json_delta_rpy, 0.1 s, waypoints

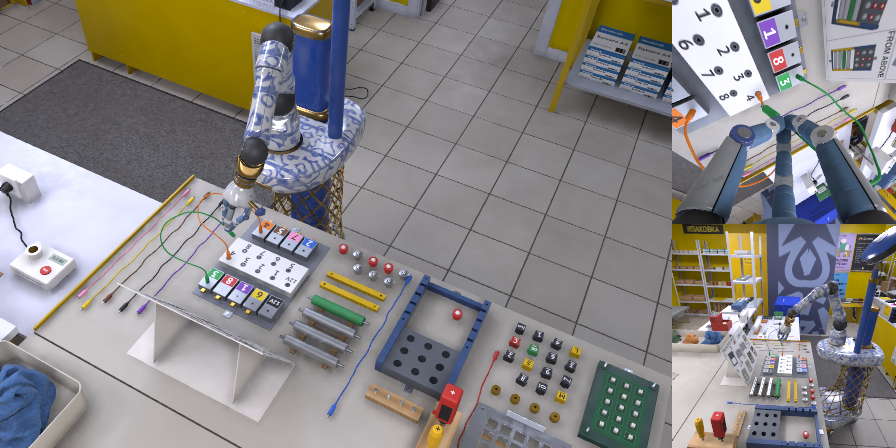R 533 121 1034, 32 -19 -93, 61 -71 35, 0, tips 0 -6 148, 6 3 149, -6 3 149. Base. Camera 1536 928 2382, -62 -29 -72, -46 88 4

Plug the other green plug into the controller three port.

{"arm": {"position": {"x": -4.5, "y": 17.7, "z": -11.4}, "rotation": {"roll": -4.9, "pitch": -6.4, "yaw": -5.1}, "grip": 0.07, "thumb": {"thumb_x": 0.0, "thumb_y": 13.2, "thumb_z": -7.3}, "index": {"index_x": -19.2, "index_y": -10.4, "index_z": -12.0}, "middle": {"middle_x": 18.9, "middle_y": -10.7, "middle_z": -12.4}}, "base": {"forward": -0.1, "left": 0.2, "turn_left": 0.0}}
